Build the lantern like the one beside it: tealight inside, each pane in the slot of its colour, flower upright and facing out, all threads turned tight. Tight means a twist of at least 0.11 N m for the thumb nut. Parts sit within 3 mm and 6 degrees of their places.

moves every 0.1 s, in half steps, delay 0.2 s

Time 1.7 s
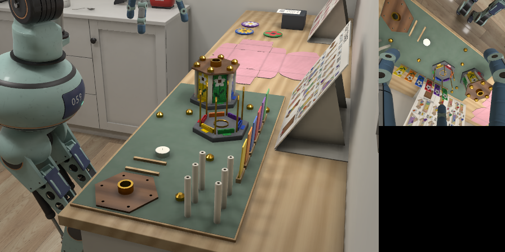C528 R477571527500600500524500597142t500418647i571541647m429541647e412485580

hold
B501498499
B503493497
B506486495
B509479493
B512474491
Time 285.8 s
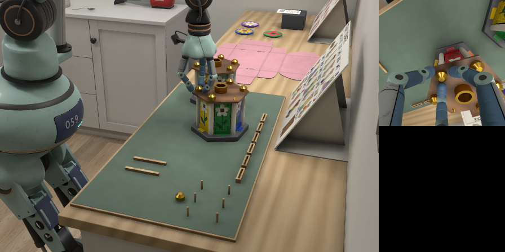C528 R507621542500600500593500537028t500478646i519511646m481511647e445497548

R500500500500380500500
R500500500500382500500
R500500500500380500500
R500500500500380500500
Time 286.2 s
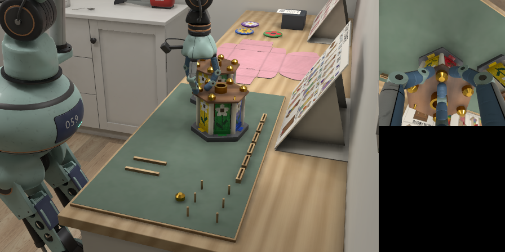C528 R507621542500600500528500596028t500478646i519511646m481511647e445497548

R500500500500380500500
R500500500500380500500t500505500i497498500m505497499
R500500500500380500500
R500500500500388500500t500505500i497498500m505497500
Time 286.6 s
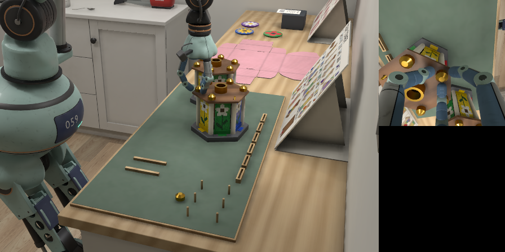C528 R507621542500600500443500582027t500478646i519511646m481511647e446497547

R500500500500430500500t500505500i497498500m501499500
Rt500500499i496498500m500501500
R500500500500496500500t500503498i496498498m506498497
Rt500506497i493495496m510495495
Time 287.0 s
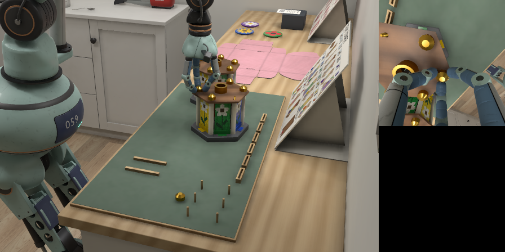C528 R507621542499600500405499531019t500483647i516509647m484508647e446497547

Rt500507497m510495495
R500500500499508498500
R500500500499550498500
R500500500500594500500i493496496
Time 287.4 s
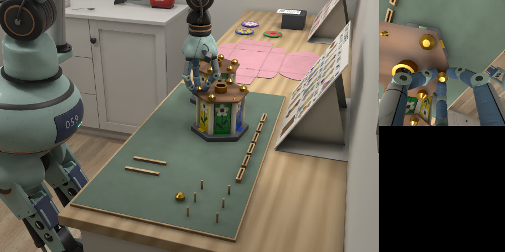C528 R507621542499600500405499531017t500484646i515509646m486508646e446497547

R500500500500616500500t500507497i492496496
R500500500500620500500t500508497i490496495m509494495
R500500500500620500500t500509496i489495494m511493494
R500500500500618500500
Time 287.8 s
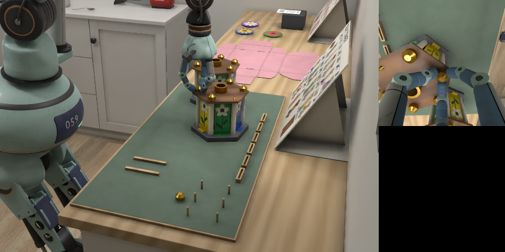C528 R507622542500600500447500585017t500484646i515508646m486508646e446497548

R500500500500620500500m511493494
R500500500500620500500
R500500500500620500500
R500500500500620500500
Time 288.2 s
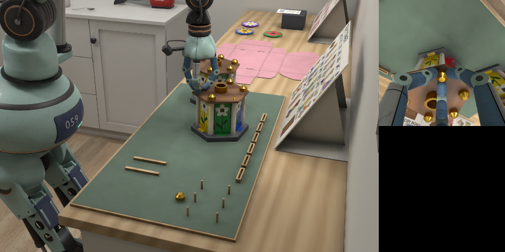C528 R507622542500600500533500595017t500484646i515508646m486508646e446497548

R500500500502620499500
R500500500502622499500
R500498500500620500500
R501498502501620502500
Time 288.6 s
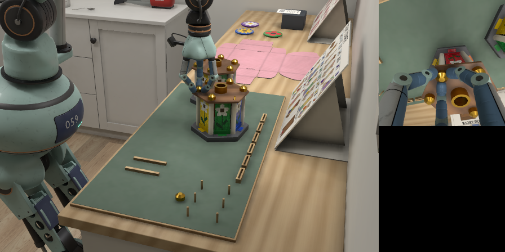C528 R507622542500600500594500534017t500484646i515508645m486507646e446497548

R501500502500620500500
R500500500500620500500
R500498500500622500500
R501500502500622500500
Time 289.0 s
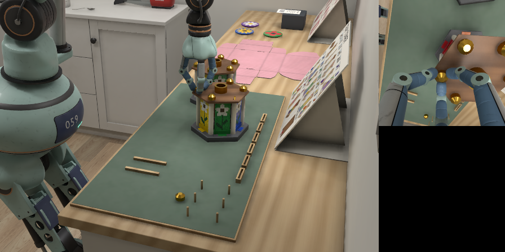C528 R507622542500600499585500448017t500484646i514508645m486507646e446497548

R501500502500620500500
R500498500500618500500
R500500500500618500500
R500500500499622498500
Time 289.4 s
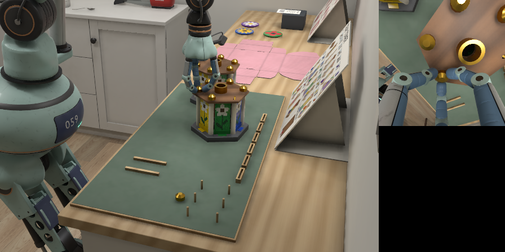C528 R507622542499600500512500401017t500484646i514509645m486507646e446497548

R500498500499620498500
R500498500500620500500t500507497i492496496m508494496
R502498499500618500500t500502499i497498499m503498499
R500496500500612500500t500499500i501500500m499501500
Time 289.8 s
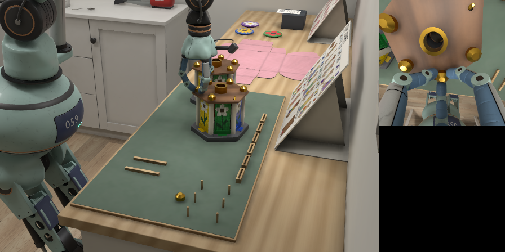C528 R507622542500600500430499429017t500484646i514509645m486508646e446497548

R500496500500570500500t500497500i503501500m498501500
R500498500500526500500t500497500
Ri501501500
Ri500501500
